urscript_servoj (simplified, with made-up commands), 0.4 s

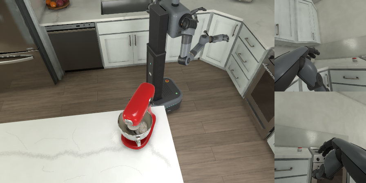R joints -22 27 -26 120 -72 -49 121, 498 -237 1020, 82 3 -57, 45 -63 62, 56, tips 16 11 124, 27 83 125, 6 83 124, -16 83 121. L joints -10 57 -35 130 -57 -37 127, 495 136 1076, 69 -44 -57, -71 -26 -65, 96, tips 17 22 117, 30 -115 118, 6 -116 119, -19 -116 116. Torso joints 743. Base. Camera -952 -1457 2255, 25 60 -76, 91 -41 -2
right: servoj([-0.3888, 0.4682, -0.4493, 2.1003, -1.2523, -0.8529, 2.1094])
right: rq_move(108)
right: set_thumb([0.016, 0.011, 0.124])
right: set_index([0.027, 0.083, 0.125])
right: set_middle([0.006, 0.083, 0.124])
right: set_ring([-0.016, 0.083, 0.121])
left: servoj([-0.1696, 0.9901, -0.6054, 2.2657, -0.9929, -0.6475, 2.2090])
left: rq_move(0)
left: set_thumb([0.017, 0.022, 0.117])
left: set_index([0.030, -0.115, 0.118])
left: set_middle([0.006, -0.116, 0.119])
left: set_ring([-0.019, -0.116, 0.116])
set_torso([0.743])
set_base([0.000, 0.000, 0.0000])

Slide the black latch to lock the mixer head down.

right: servoj([-0.3901, 0.4700, -0.4466, 2.1008, -1.2502, -0.8509, 2.1103])
right: rq_move(106)
right: set_thumb([0.016, 0.010, 0.124])
right: set_index([0.026, 0.083, 0.125])
right: set_middle([0.006, 0.083, 0.125])
right: set_ring([-0.015, 0.083, 0.121])
left: servoj([-0.1631, 0.9870, -0.6100, 2.2639, -0.9883, -0.6502, 2.2029])
left: set_ring([-0.019, -0.116, 0.115])
set_base([0.037, -0.003, -0.1797])
